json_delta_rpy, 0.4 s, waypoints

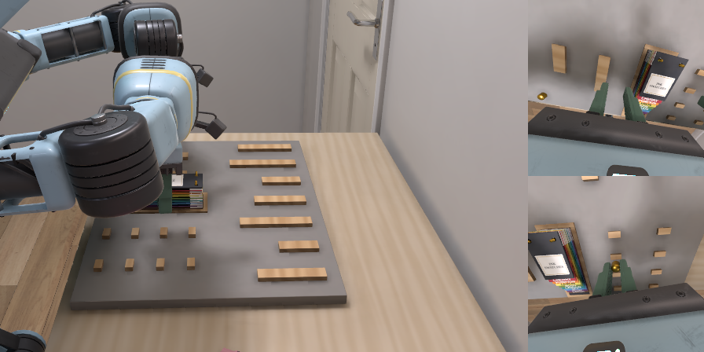R 439 -48 880, -1 -1 -100, 12 -99 1, 15. L 434 139 890, 2 -1 -100, -4 -100 1, 28. Base. Camera 473 -1041 1410, 12 89 -44, 99 -12 3

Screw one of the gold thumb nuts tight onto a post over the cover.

{"right": {"position": {"x": 41.0, "y": 92.9, "z": 26.3}, "rotation": {"roll": 0.1, "pitch": -0.4, "yaw": -6.8}, "grip": 0.08}, "left": {"position": {"x": -42.9, "y": 94.8, "z": -14.8}, "rotation": {"roll": 0.5, "pitch": 0.3, "yaw": 0.0}}, "base": {"forward": -0.1, "left": -0.1, "turn_left": 0.0}}
